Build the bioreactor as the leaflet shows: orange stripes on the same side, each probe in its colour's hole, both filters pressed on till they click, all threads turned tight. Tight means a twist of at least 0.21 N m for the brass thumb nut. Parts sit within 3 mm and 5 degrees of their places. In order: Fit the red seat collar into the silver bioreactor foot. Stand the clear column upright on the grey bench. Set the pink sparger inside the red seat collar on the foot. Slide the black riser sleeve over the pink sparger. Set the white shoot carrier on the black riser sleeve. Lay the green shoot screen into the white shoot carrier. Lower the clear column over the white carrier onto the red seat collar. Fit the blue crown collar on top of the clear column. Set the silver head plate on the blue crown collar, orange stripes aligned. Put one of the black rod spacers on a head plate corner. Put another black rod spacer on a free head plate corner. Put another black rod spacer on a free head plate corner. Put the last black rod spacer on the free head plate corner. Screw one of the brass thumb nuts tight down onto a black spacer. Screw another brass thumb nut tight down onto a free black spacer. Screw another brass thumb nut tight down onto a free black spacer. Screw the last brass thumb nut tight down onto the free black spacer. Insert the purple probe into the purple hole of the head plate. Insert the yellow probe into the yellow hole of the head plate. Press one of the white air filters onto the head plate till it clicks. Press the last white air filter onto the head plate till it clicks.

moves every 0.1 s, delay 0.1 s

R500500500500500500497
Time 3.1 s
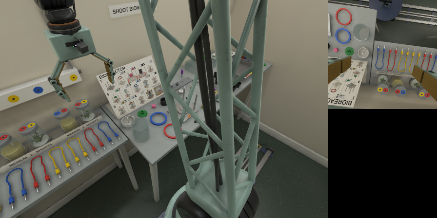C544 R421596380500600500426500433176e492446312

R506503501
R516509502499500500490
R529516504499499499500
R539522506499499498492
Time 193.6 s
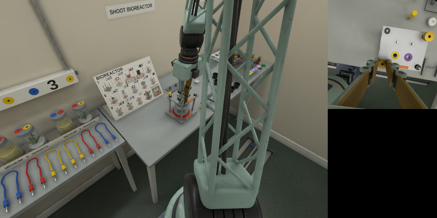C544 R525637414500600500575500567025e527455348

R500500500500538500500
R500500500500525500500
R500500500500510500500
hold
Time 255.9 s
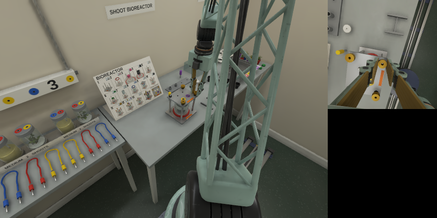C544 R546637436500600500575500434025e538462361

R500500500500509500500
R500500500500525500500
R500500500500537500500
R500500500500540500500
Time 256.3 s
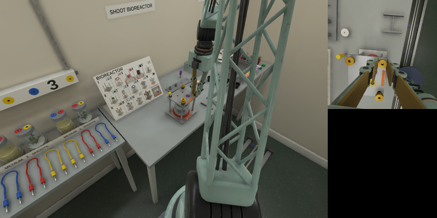C544 R546637436500600500563500422025e538462361

R500500500500540500500
R500500500500540500500
R500500500500540500500
R500500500500540500500
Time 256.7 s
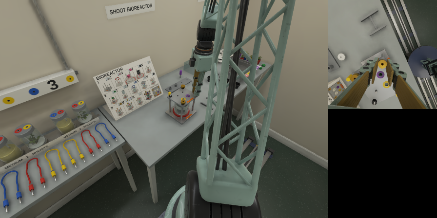C544 R546637436500600500507500400025e538462361

R500500500500540500500
R500500500500540500500
R500500500500540500500
R500500500500540500500
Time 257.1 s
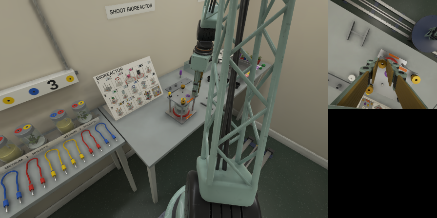C544 R546637436500600500450500414025e538462361

R500500500500540500500
R500500500500540500500
R500500500500540500500
R500500500500540500500
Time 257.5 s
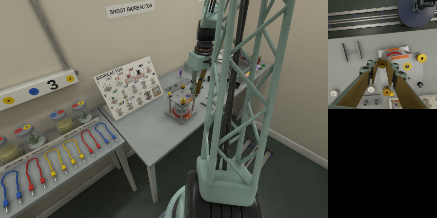C544 R546637436500600500409500458025e538462361

R500500500500540500500
R500500500500540500500
R500500500500540500500
R500500500500540500500
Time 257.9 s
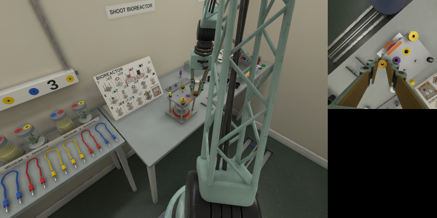C544 R546637436500600500401500517025e538462361

R500500500500540500500
R500500500500540500500
R500500500500539500500
R500500500500539500500
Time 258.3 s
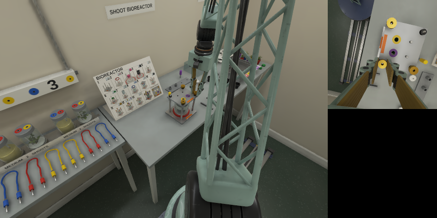C544 R546637436500600500428500570025e538462361

R500500500500540500500
R500500500500540500500
R500500500500540500500
R500500500500540500500
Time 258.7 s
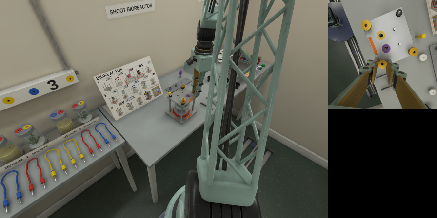C544 R546637436500600500480500598025e538462361

R500500500500540500500
R500500500500540500500
R500500500500540500500
R500500500500540500500
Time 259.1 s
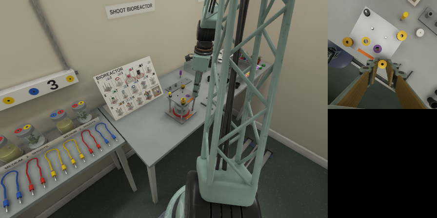C544 R546637436500600500539500592025e538462361

R500500500500540500500
R500500500500540500500
R500500500500540500500
R500500500500540500500
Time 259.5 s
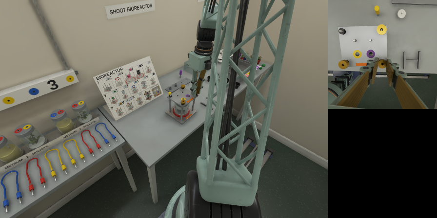C544 R546637436500600500585500553025e538462361

R500500501500536500500
R500500501500522500500
hold
hold
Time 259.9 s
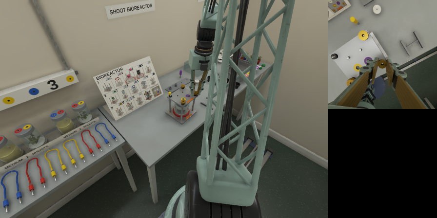C544 R546637436500600500600500507025e538462361

R500500500500499500508
hold
hold
hold
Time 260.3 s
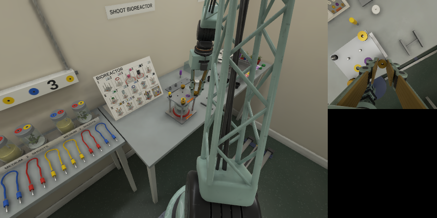C544 R546637436500600500600500507033e538462361

hold
R500500500500489500500
R500500500500472500500
R500500500500461500500
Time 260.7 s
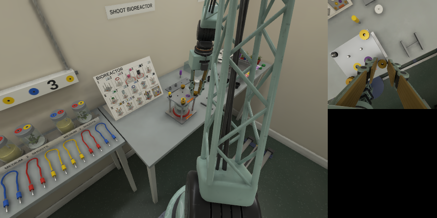C544 R546637436500600500598500519034e538462361

R500500500500458500500
R500500500500459500500
R500500500500459500500
R500500500500459500500
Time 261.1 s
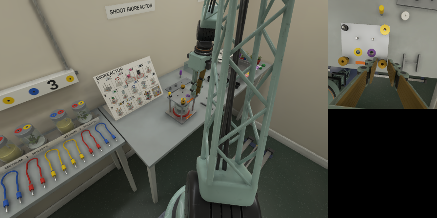C544 R546637436500600500569500572033e538462361

R500500500500458500500
R500500500500458500500
R500500500500459500500
R500500500500459500500
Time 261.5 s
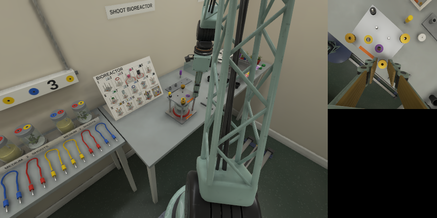C544 R546637436500600500513500599033e538462361

R500500500500458500500
R500500500500458500500
R500500500500459500500
R500500500500459500500
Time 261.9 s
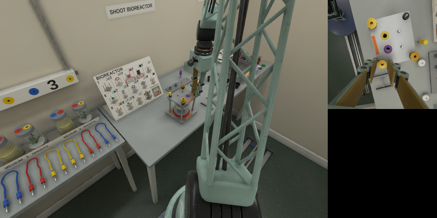C544 R546637436500600500453500588033e538462361

R500500500499459500500
R500500500499458500500
R500500500500458500500
R500500500500459500500
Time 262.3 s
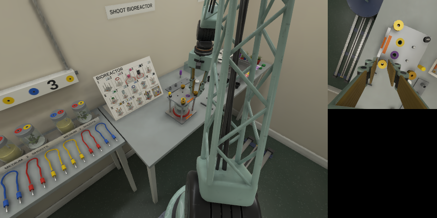C544 R546637436500600500410500543033e538462361

R500500500500459500500
R500500501500459500500
R500500500500459500500
R500500500500458500500
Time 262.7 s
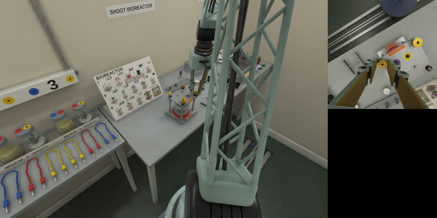C544 R546637436500600500401500483033e538462361

R500500500500458500500
R500500500500459500500
R500500500500470500500
R500500500500486500500
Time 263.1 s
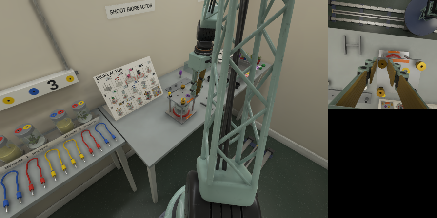C544 R546637436500600500429500430033e538462361

hold
R500500500500501500488
hold
R500500500500500500500
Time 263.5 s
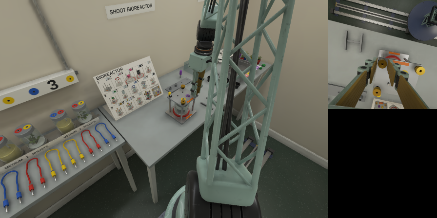C544 R546637436500600500433500425034e538462361

hold
hold
hold
R500500500500500500496
R500500500500511500500
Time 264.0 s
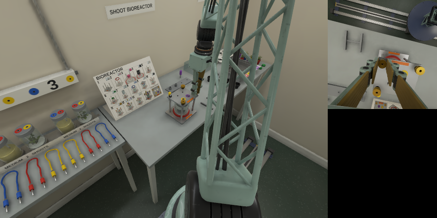C544 R546637436500600500434500425025e538462361

R500500500500528500500
R500500500500538500500
R500500500500541500500
R500500500500542500500
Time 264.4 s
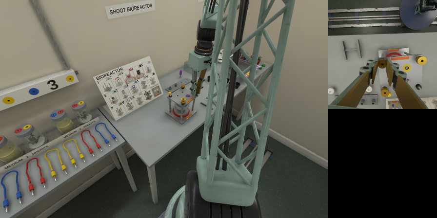C544 R546637436500600500412500452025e538462361

R500500500500542500500
R500500500500541500500
R500500500500541500500
R500500500500541500500
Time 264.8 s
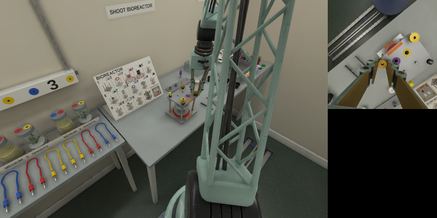C544 R546637436500600500401500513025e538462361

R500500500500541500500
R500500500500541500500
R500500500500541500500
R500500500500541500500
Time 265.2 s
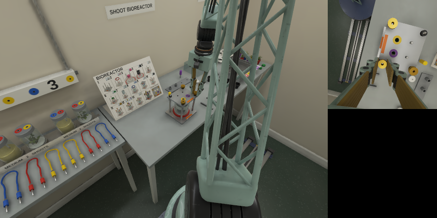C544 R546637436500600500427500568025e538462361

R500500500500542500500
R500500500500542500500
R500500500500541500500
R500500500500541500500
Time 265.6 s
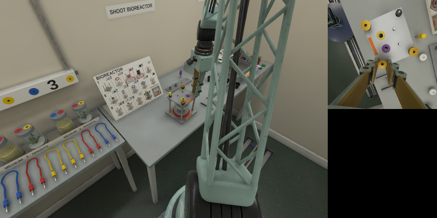C544 R546637436500600500481500598025e538462361

R500500500500541500500
R500500500500541500500
R500500500500542500500
R500500500500540500500
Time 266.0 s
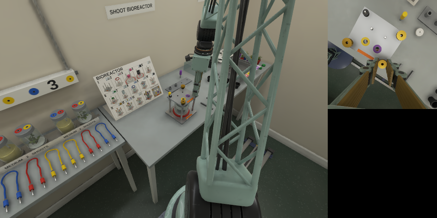C544 R546637436500600500541500591025e538462361

R500500500500527500504
R500500500500511500504
hold
hold
